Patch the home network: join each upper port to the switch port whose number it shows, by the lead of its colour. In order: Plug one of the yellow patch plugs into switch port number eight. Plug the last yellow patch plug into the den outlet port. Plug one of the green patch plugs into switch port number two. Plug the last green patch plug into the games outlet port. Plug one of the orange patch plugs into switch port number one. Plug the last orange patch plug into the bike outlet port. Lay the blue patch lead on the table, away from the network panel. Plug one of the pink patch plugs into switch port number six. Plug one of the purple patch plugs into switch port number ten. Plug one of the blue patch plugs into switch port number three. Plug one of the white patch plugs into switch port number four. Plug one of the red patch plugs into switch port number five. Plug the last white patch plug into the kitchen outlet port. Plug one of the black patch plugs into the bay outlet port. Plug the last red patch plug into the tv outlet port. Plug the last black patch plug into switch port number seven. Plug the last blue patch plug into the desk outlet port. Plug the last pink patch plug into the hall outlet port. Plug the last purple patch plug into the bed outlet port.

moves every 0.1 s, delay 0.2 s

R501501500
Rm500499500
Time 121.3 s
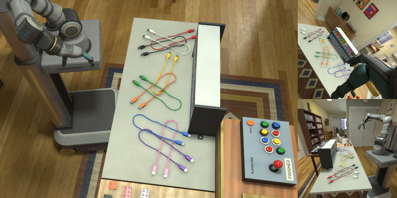C559 R437712415500600500600500509081t513490603i518589604m503590605e386689478

Ri498500500m500484499
Ri496500500m500463488
Ri496500500m501452468
Ri497500500m502463463
Rm502482471
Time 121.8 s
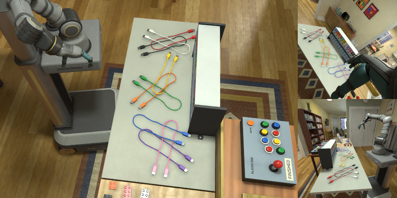C559 R437712415500600500600500509074t513490603i515589604m503564600e386689478

Rm501495487
Rm500498494
Rm500500496
R502498500
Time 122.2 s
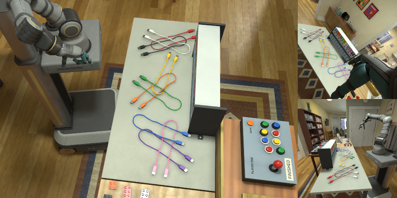C559 R437712415500600500600500509061t513490603i513589604m505537566e386689478

R502491500e495493501
R502482500e495484501
R502475500e494477501
R502473500e494475500
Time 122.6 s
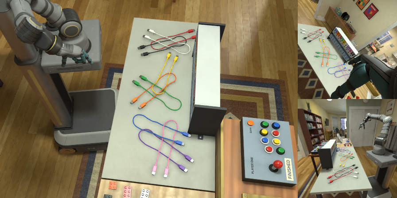C559 R437710415500600500600500509061t513489603i513589604m505537563e386687478

R502475500e493475501
R501483500e493481501
hold
hold
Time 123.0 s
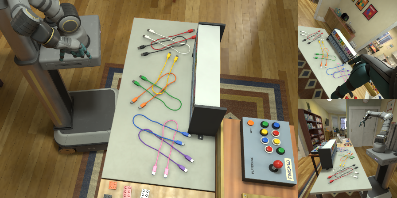C559 R437701415500600500600500509061t513489603i513589604m505537563e386678478

hold
R502500499
hold
hold
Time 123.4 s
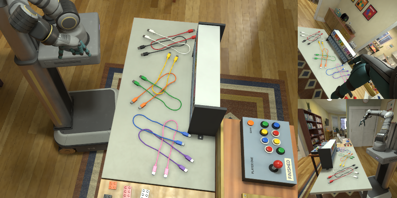C559 R437700415500600500600500509061t513489603i513589604m505537563e386677478

B500498498
B501489488
B503475471
B504460454
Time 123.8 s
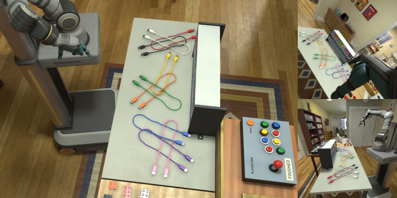C559 R436700413500600499600500508061t513489603i513589604m505537563e386677477

B504452445
B504452445
B504460454
B502474470
